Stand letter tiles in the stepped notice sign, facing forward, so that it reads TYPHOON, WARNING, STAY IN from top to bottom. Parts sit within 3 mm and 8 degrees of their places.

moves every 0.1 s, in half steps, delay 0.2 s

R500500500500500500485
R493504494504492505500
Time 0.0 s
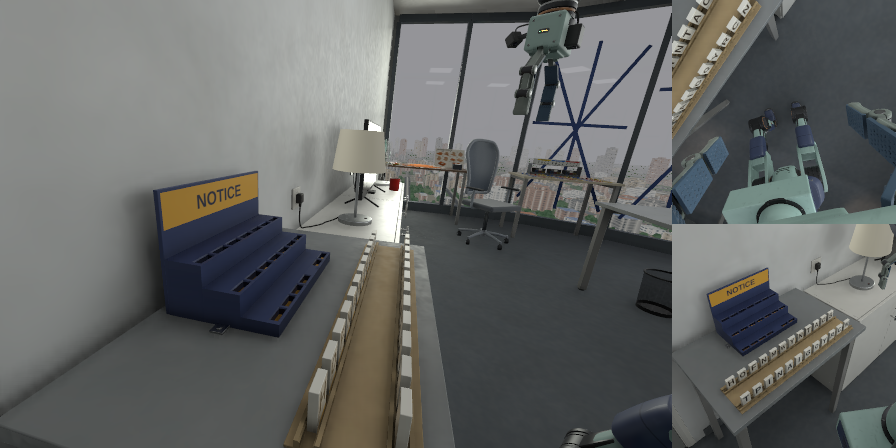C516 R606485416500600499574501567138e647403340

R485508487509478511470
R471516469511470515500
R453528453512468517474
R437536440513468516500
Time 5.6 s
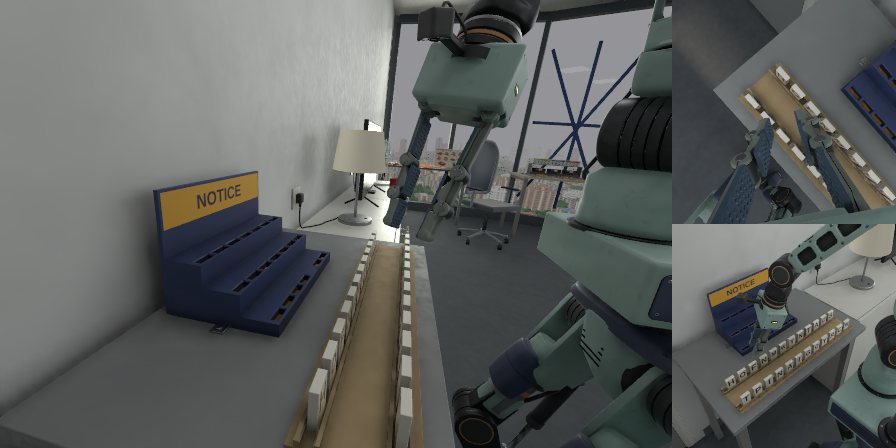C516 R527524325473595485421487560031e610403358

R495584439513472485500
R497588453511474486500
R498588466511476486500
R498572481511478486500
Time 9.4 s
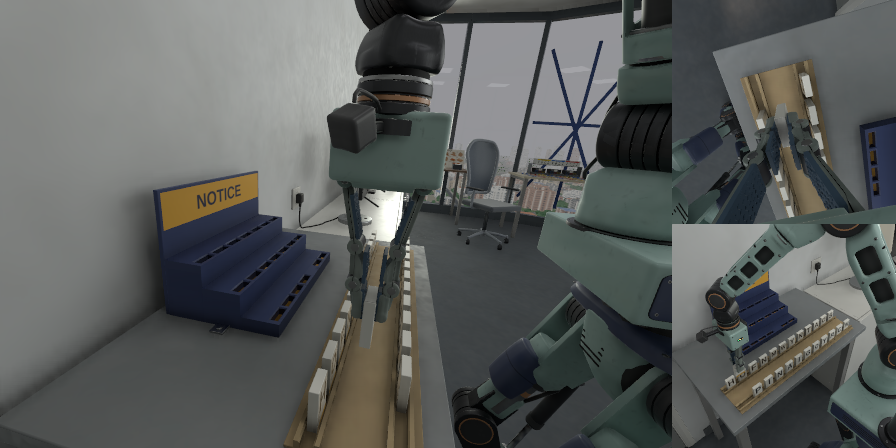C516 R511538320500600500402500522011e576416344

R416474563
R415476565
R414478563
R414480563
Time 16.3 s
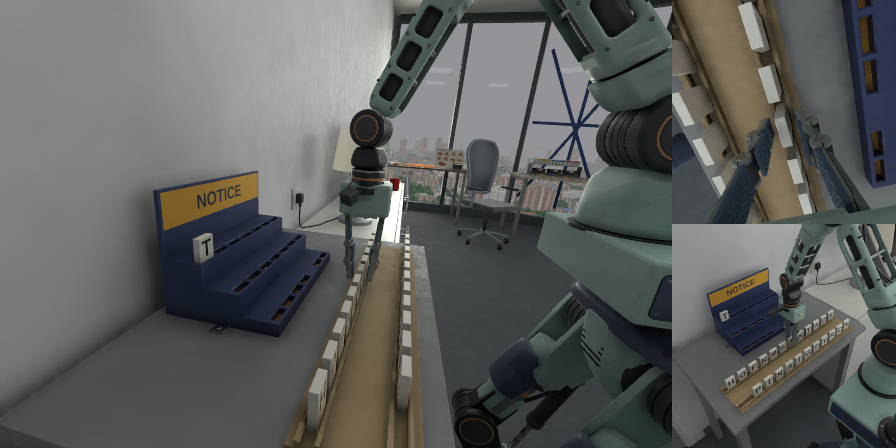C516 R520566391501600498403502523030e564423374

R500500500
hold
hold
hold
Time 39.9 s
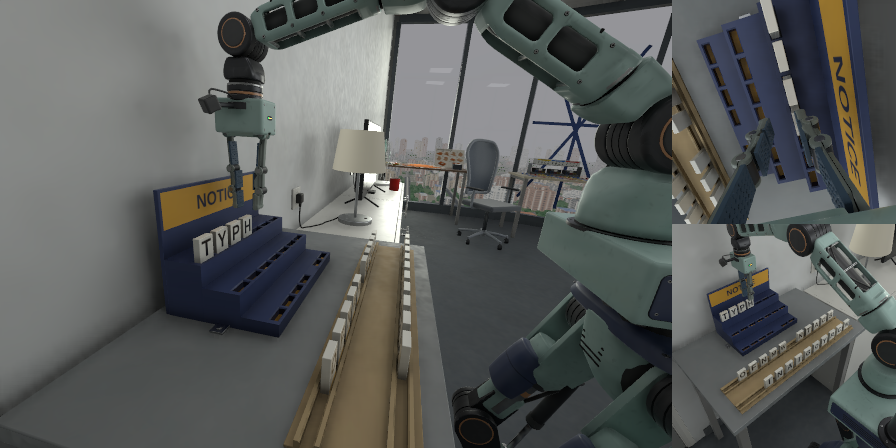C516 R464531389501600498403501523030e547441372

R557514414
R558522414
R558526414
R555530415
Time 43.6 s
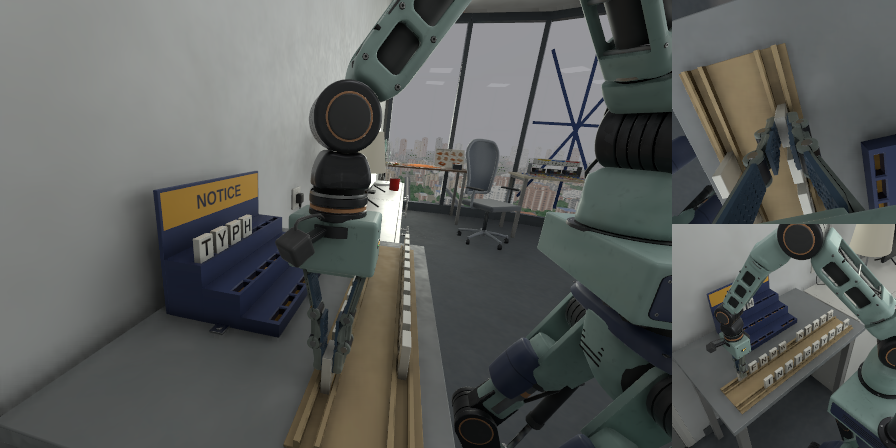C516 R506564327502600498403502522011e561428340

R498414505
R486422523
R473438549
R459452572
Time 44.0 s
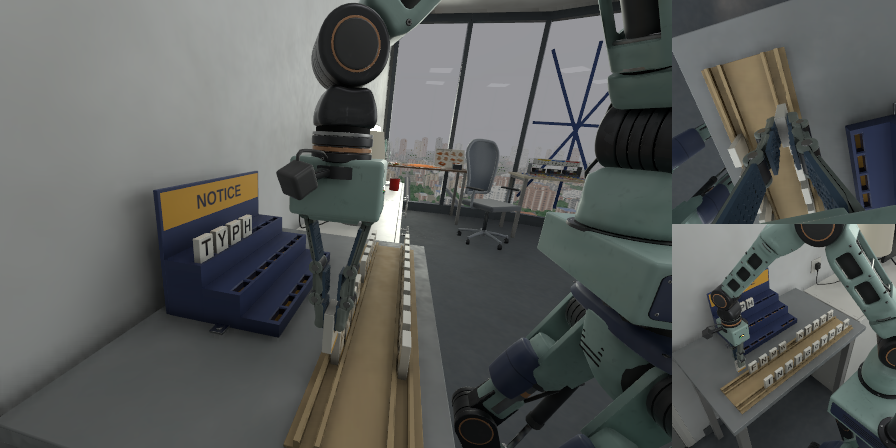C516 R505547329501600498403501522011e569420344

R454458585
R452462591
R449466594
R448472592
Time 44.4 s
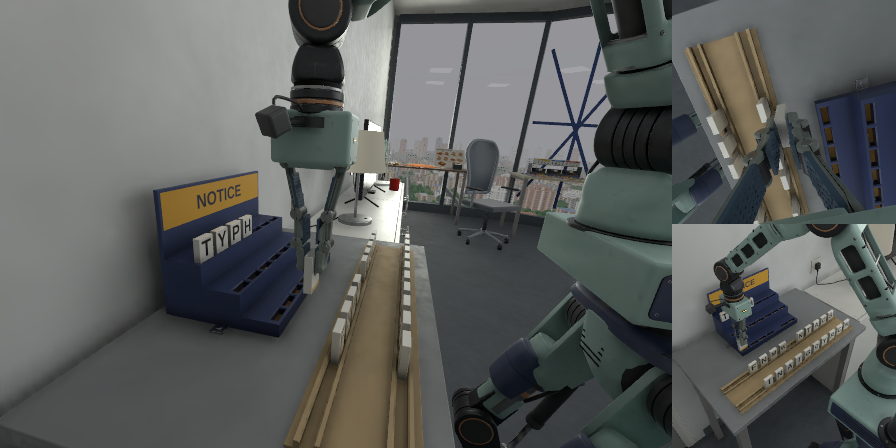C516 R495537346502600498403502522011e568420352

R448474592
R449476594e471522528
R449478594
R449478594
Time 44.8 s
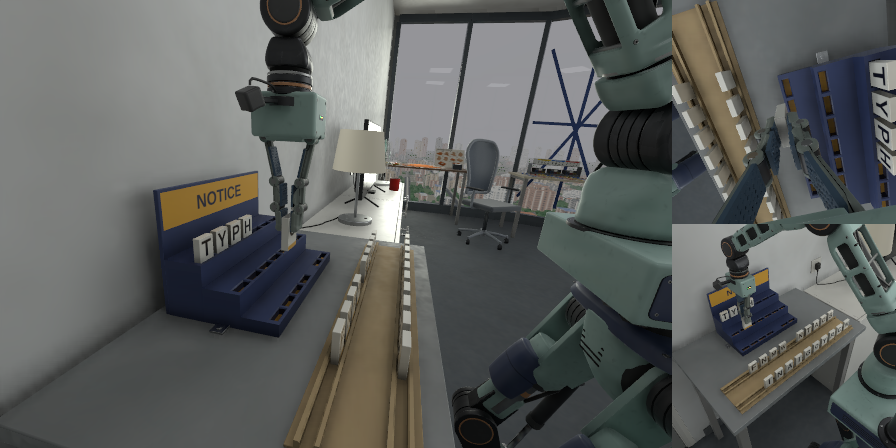C516 R484531367502600498403502522011e562424360

R449480594
R447484595
R447488595503502501500
R449494594
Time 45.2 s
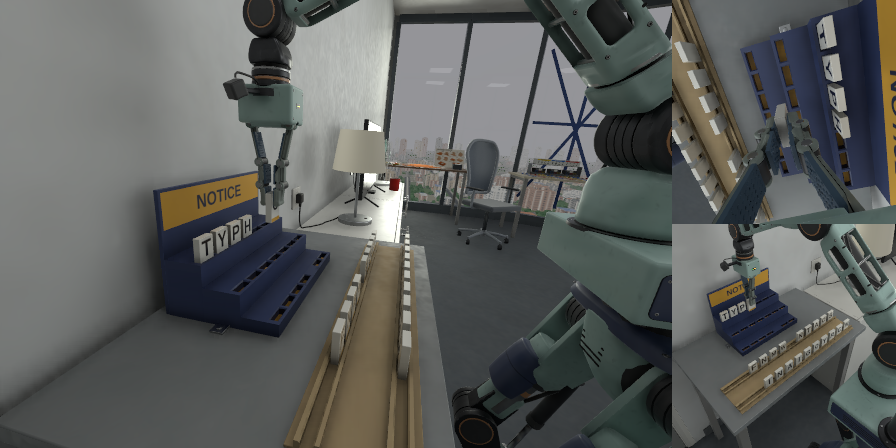C516 R473527387502600498402502522011e553432369

R450498591
R458510573
R470518550
R483518527
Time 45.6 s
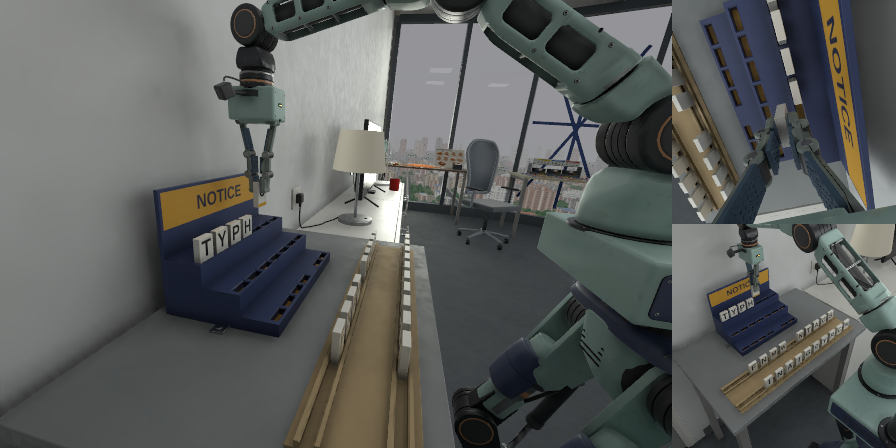C516 R462527406502600498403502523011e544447380

R493514509
R498508501
hold
hold
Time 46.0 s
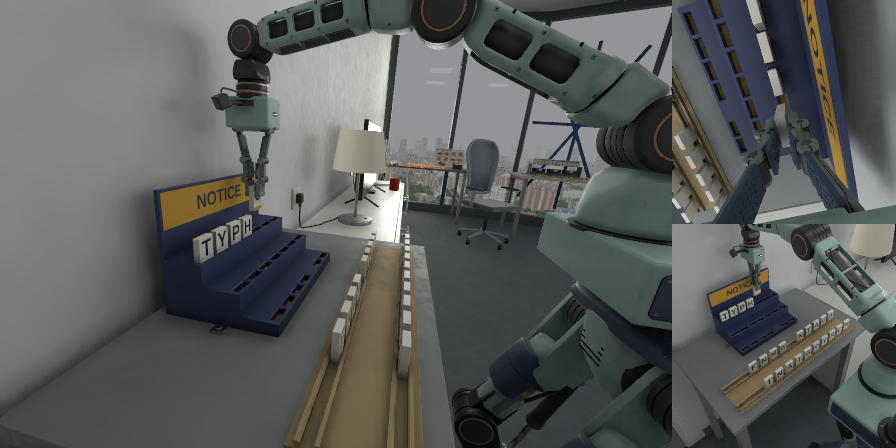C516 R460530410501600498403502523011e542452382

hold
R500518500
R500538500
R501548497
R501548497
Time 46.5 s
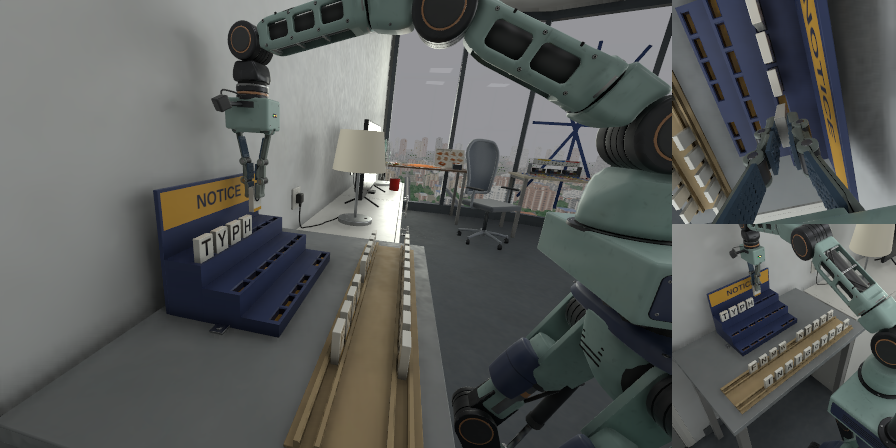C516 R460533410501600499403502523011e541453382

R500542500
R501532502
R500520500
R500512500
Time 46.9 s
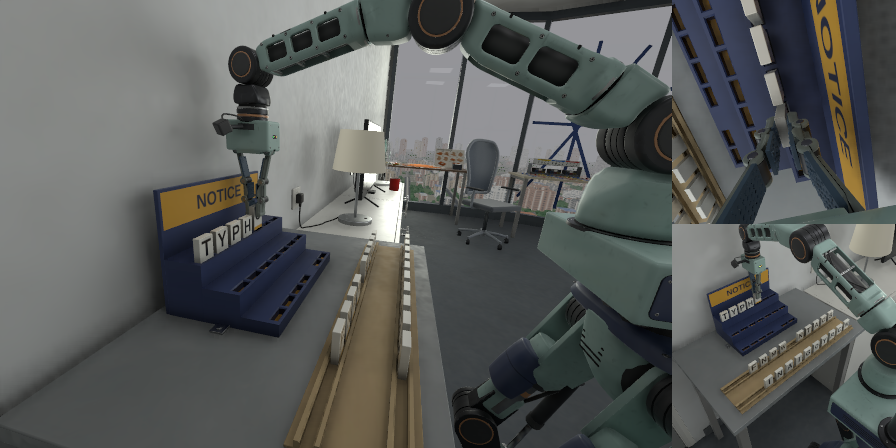C516 R460542410501600499403502523011e540455382

R500508500
hold
R500502500
hold
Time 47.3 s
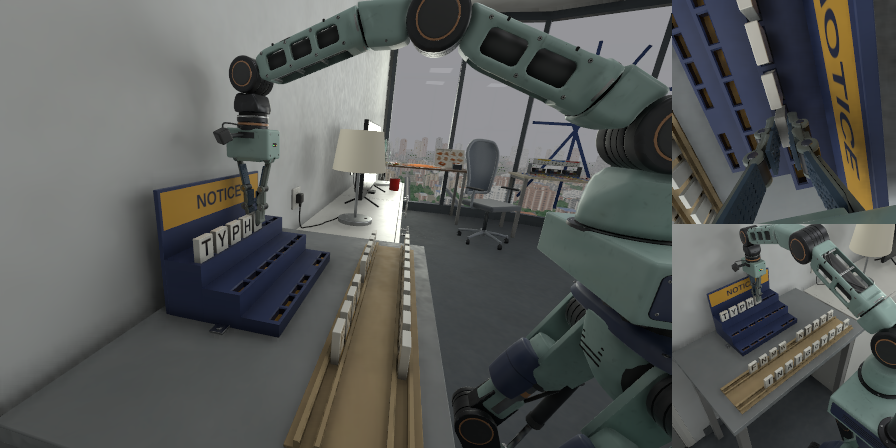C516 R460544410501600498403501523011e540455383

R500502500500500500519
hold
hold
hold
R500496500
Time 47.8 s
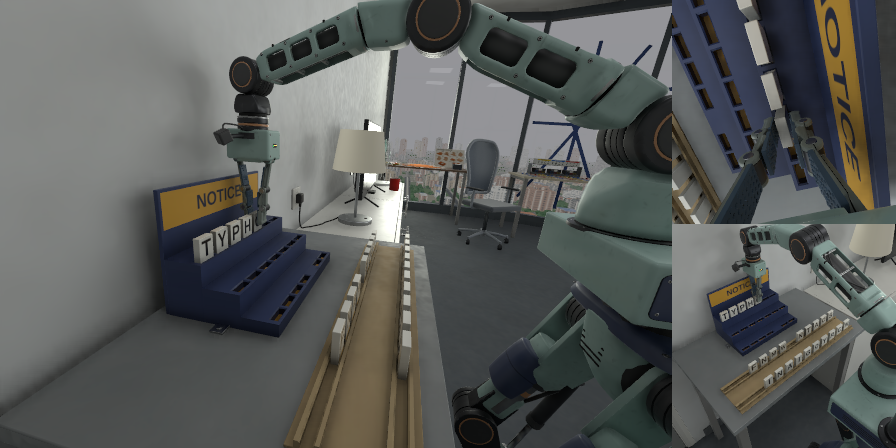C516 R460545410501600498403501523029e540455383

R500476500
R503452501
R519436509
R540438517
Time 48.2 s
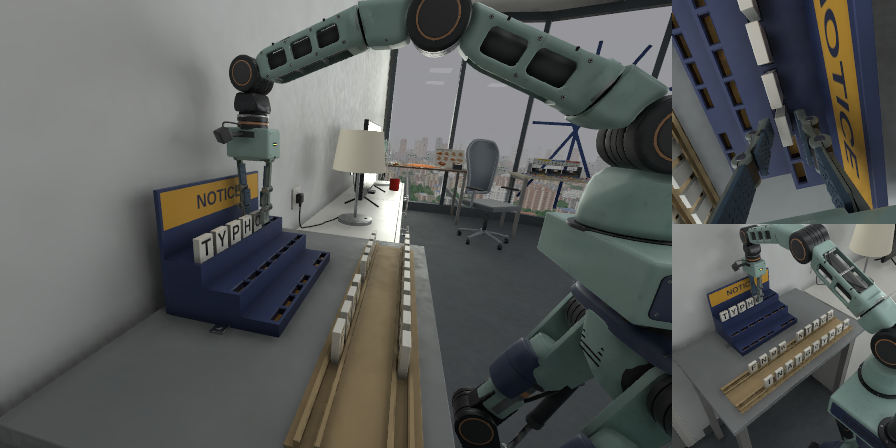C516 R460541410501600498403501523030e541453382

R566458532e545428498
R588484542e552426499
R599504546499500498500
R601516548
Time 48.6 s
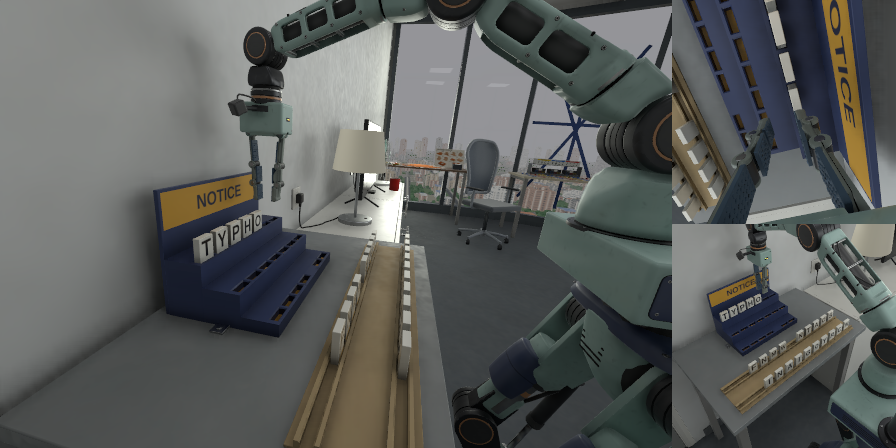C516 R471531415501600499403501523030e551438382

R598526545
R595530544
R595534544
R593538543
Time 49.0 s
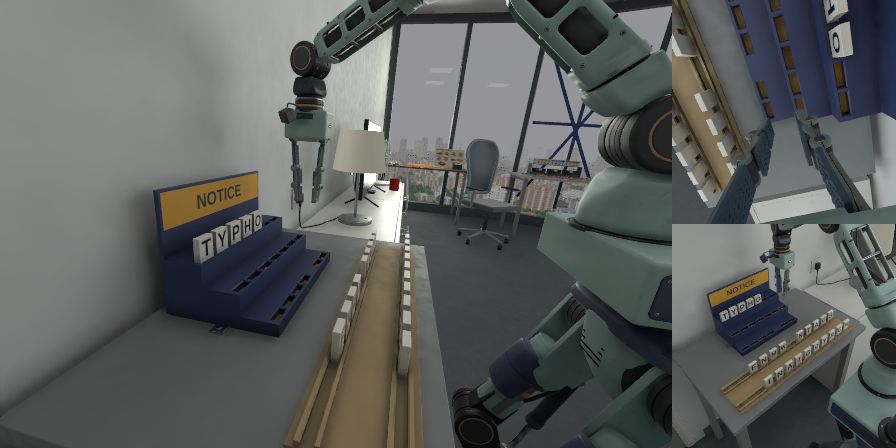C516 R493535425501600498403501523030e562428385

R593542543
R593544543
R590548542
R584550538
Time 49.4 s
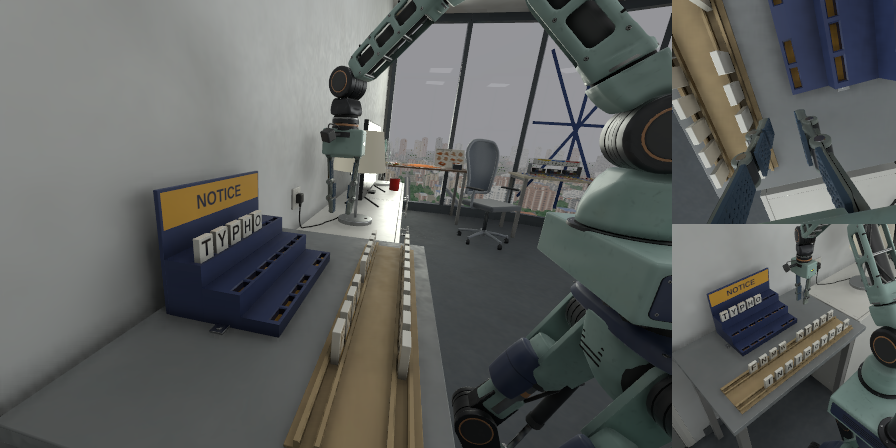C516 R513544434501600498403501523030e569424390

R568546531499500498500e506506524
R549538522
R527530512
R511520504
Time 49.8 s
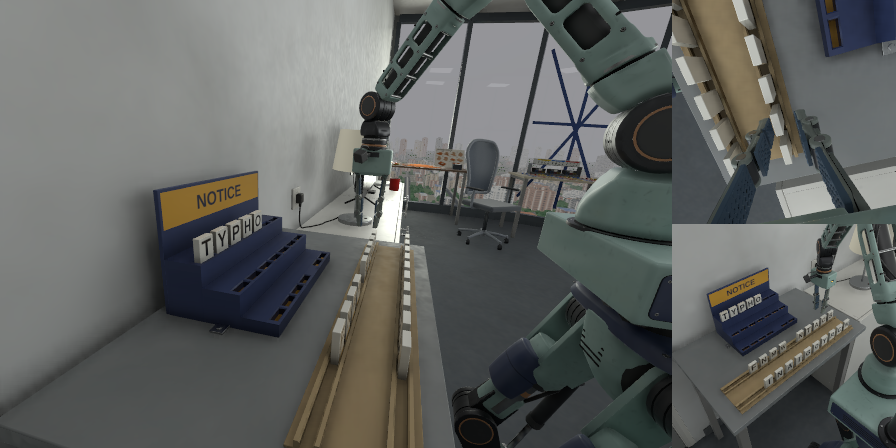C516 R529554442501600498403501523030e572424396

hold
hold
hold
hold
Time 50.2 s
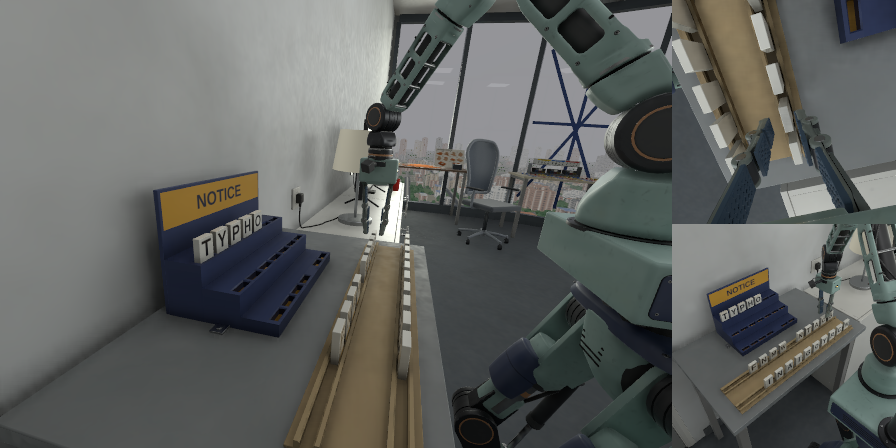C516 R532557443501600498403502523030e571425397

hold
R496514500
R494530501
R496536502
R500532500
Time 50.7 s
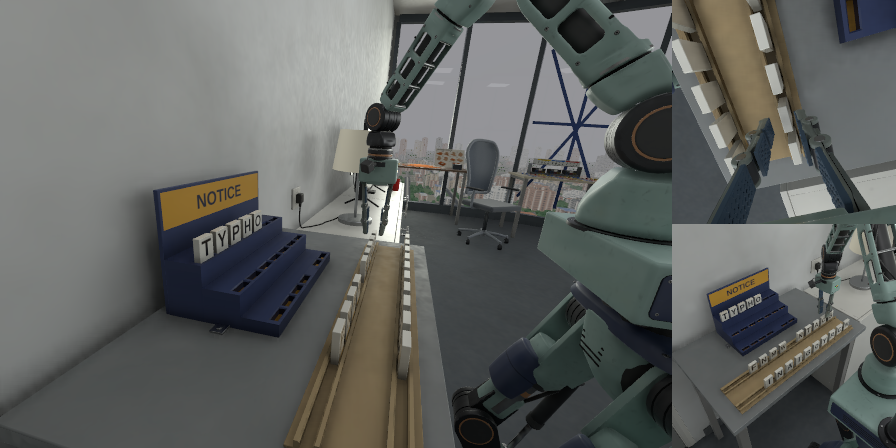C516 R531559443501600498403502523030e569427398

R500524500
R500516500
R500508500
hold
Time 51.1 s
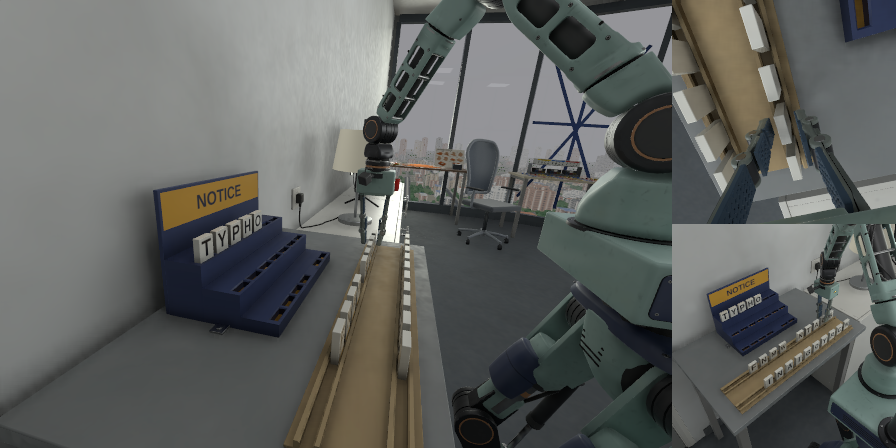C516 R531565443501600498403502523030e567430400

R500500500
R500500500500500500470
hold
hold
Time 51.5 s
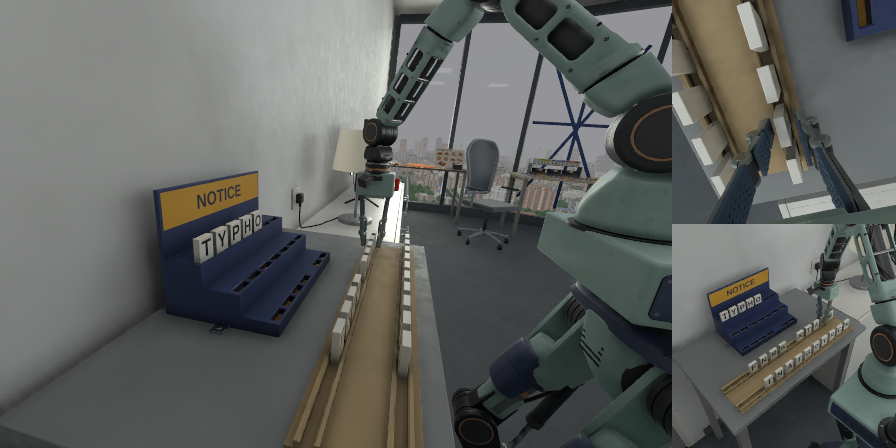C516 R531566443501600498403502523028e567430401

hold
hold
hold
hold
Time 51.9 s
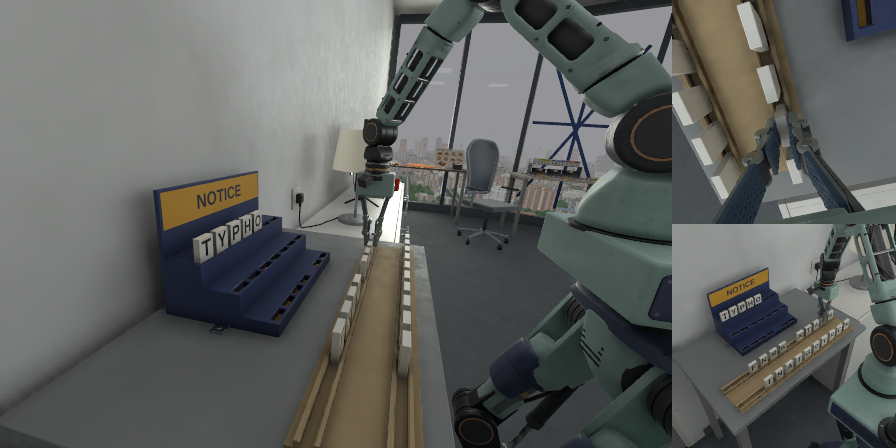C516 R531566443501600498403502523011e567430401

hold
R500476500
R500448500
R502424499
R497416499
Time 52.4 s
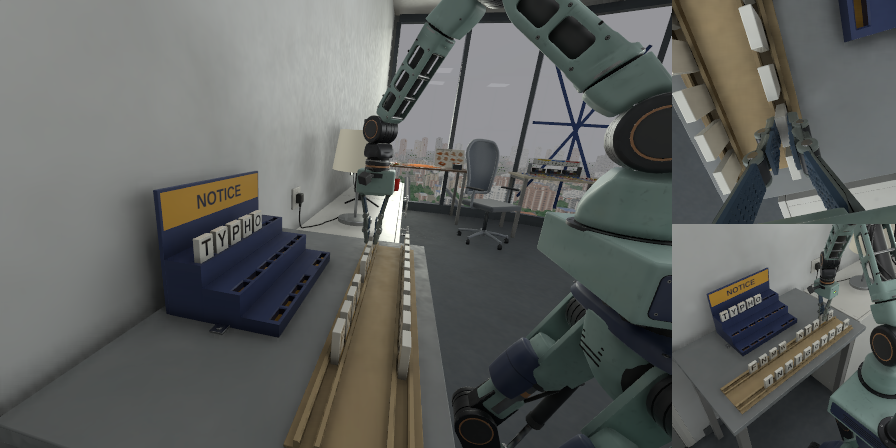C516 R531561443501600498403502523011e569427399

R473428492
R444444483
R420456476
R407460471e465514476
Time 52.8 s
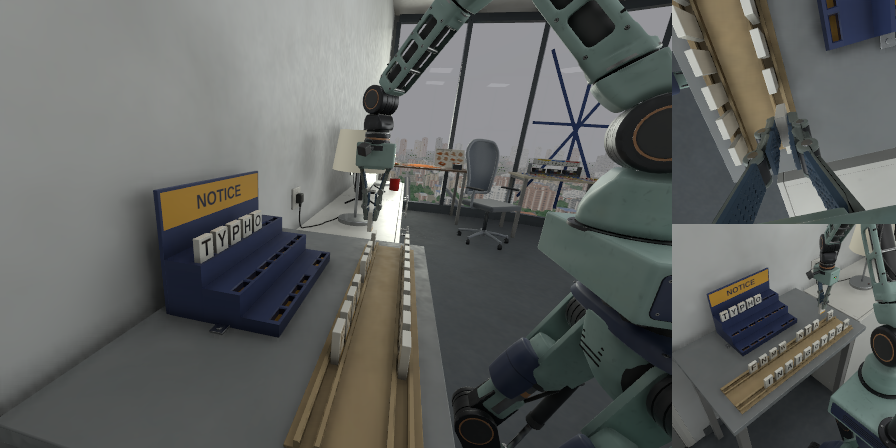C516 R525545441501600498403502523011e573422393

R403464468
R399466468
R397468469
R399470468501500502500
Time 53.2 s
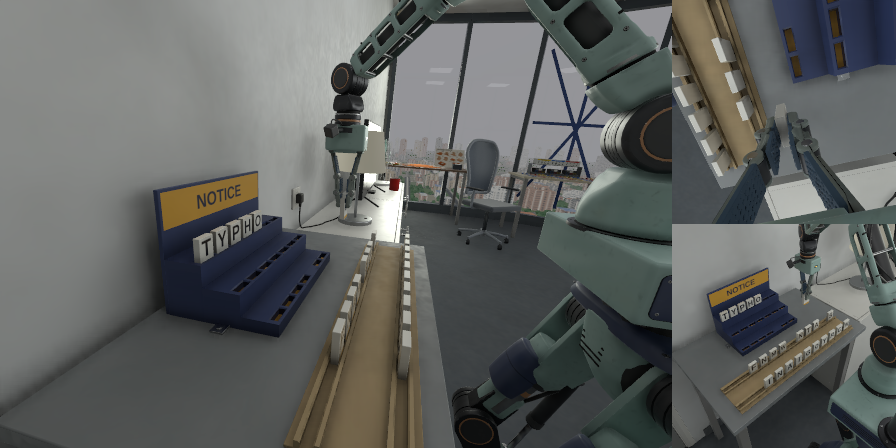C516 R504537434502600498403503523011e565426389

R401474469
R400474470
R399478468
R399482468
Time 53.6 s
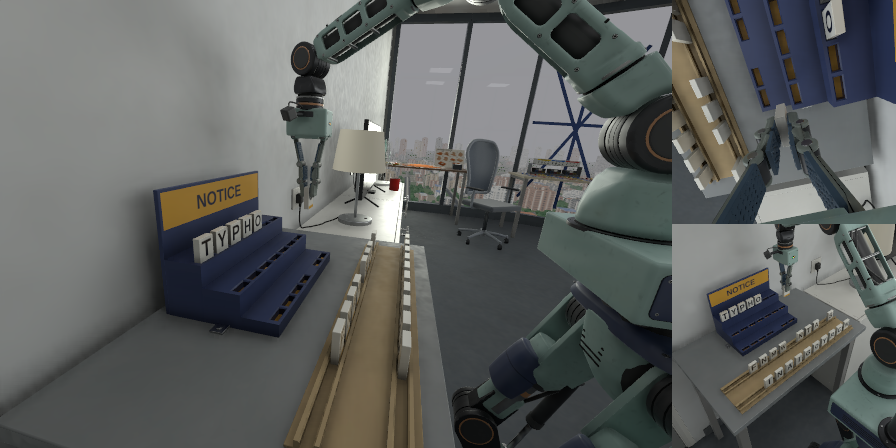C516 R482530427502600498403502523011e554436388

R416492471
R437500480
R466508491
R487512499
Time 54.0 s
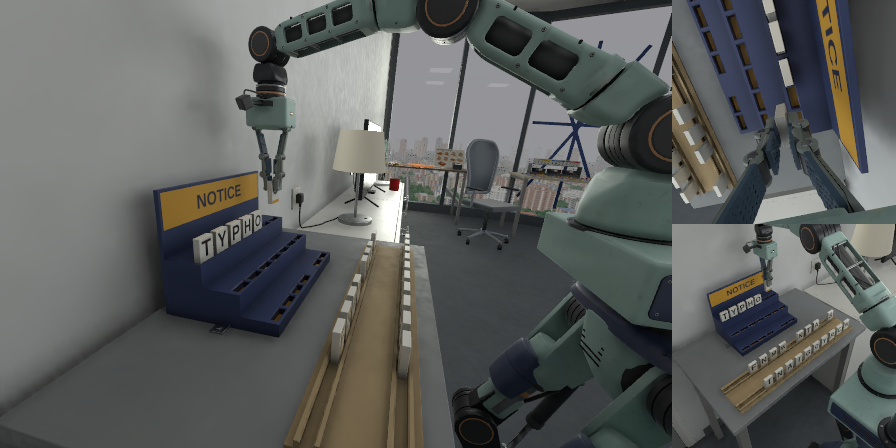C516 R464528421502600498403503523011e543452388

hold
hold
R500500500
hold
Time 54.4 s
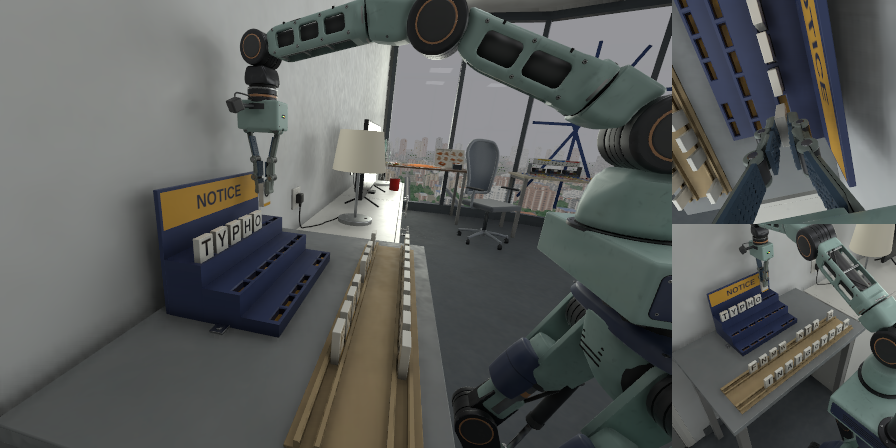C516 R463530421501600498403502523011e542454389

R500504500
R500520500
R500538500
R500548500
R500548500
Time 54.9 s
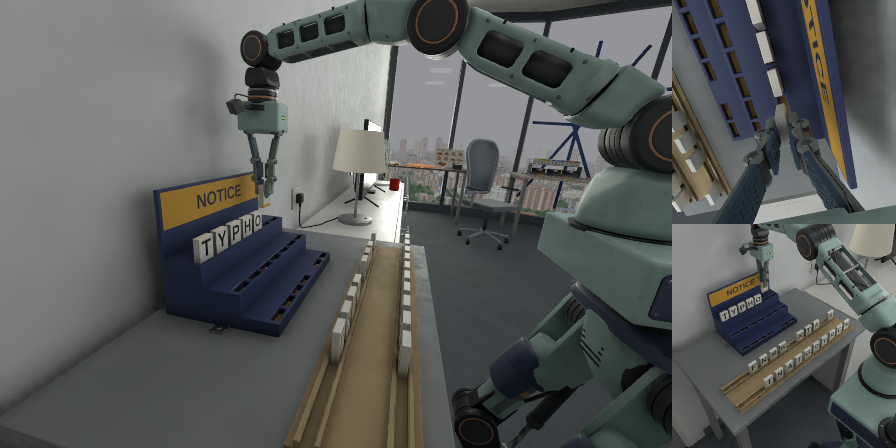C516 R463533421501600498403502523011e542455389

R500542500
R500532500
R500520500
R500514500
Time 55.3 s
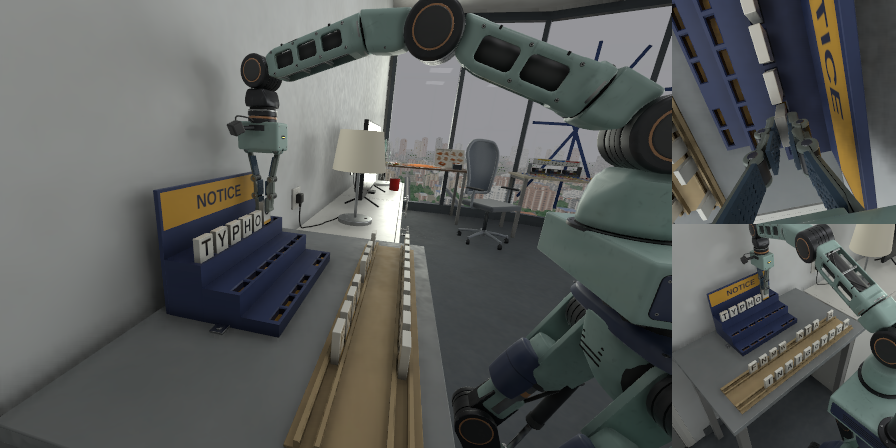C516 R463542421502600498403502523011e541457389

R499508498
hold
hold
R500504500500500500519
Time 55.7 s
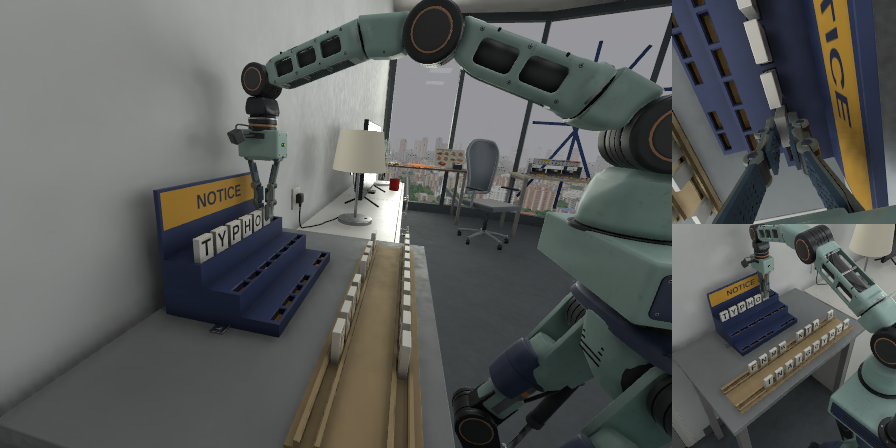C516 R463545421501600498403502523011e541458389

hold
hold
hold
hold
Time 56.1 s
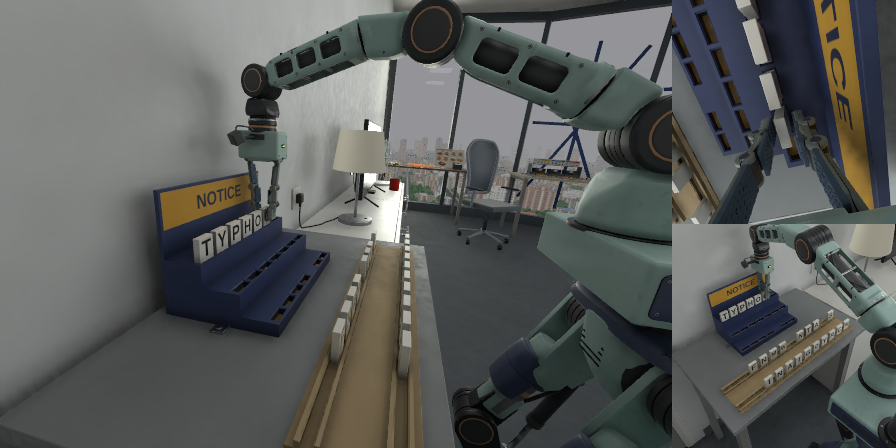C516 R463545421501600498403502523030e541458389

hold
R500486500
R500464500
R510444502
R530436509e524448490
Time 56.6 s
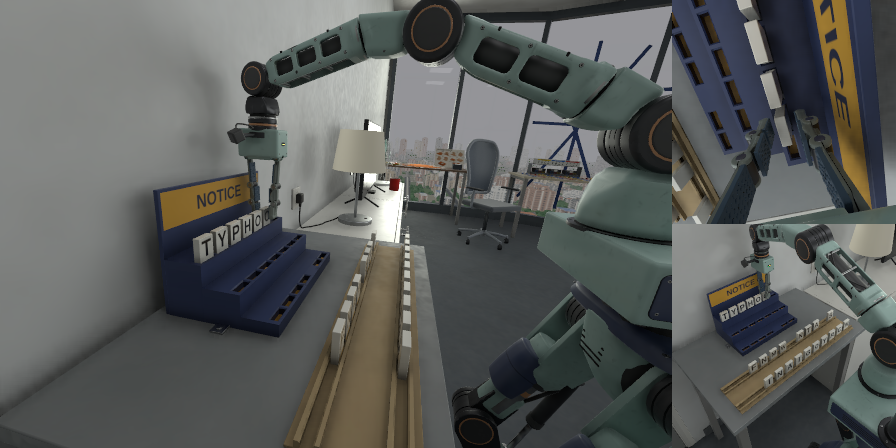C516 R463542421501600498403502523030e541457389

R556446517
R581464526
R599482533
R604496533
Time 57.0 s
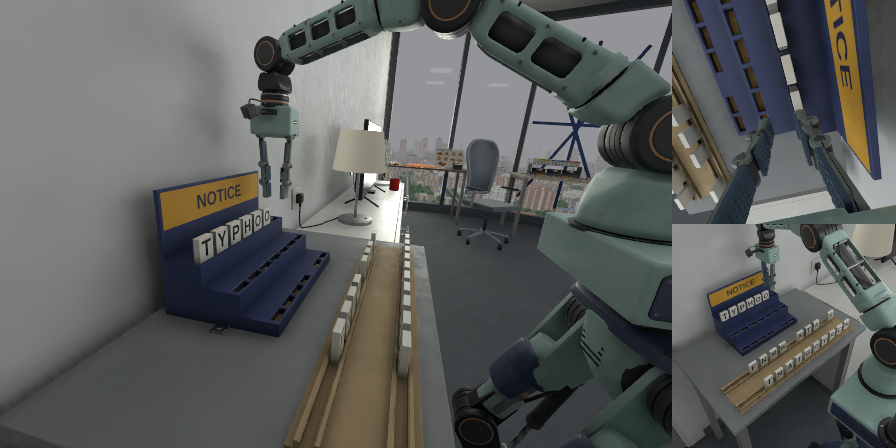C516 R474531424501600498403501523030e550442387

R601506532
R601514532
R600516530
R601520532
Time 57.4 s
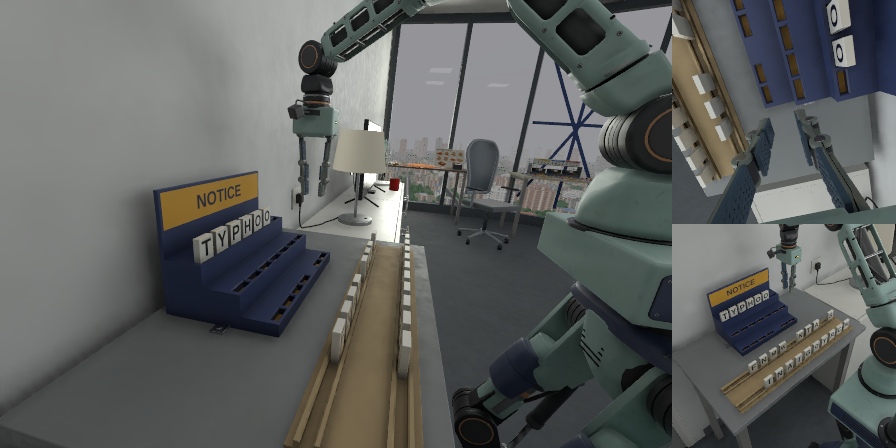C516 R496531432500600498403501523030e563428388

R599524531
R600528530
R600530530e532482508
R596530530
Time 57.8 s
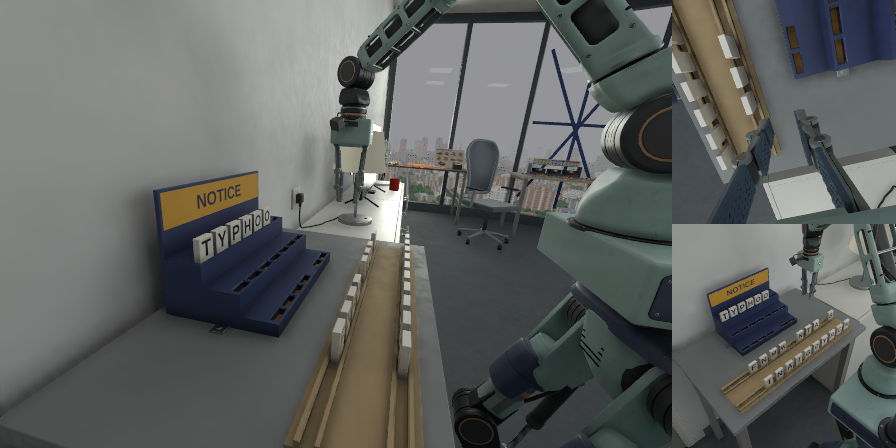C516 R518537438500600498403501523030e573421390

R593534529
R596538530499500498500
R593542529
R591546528
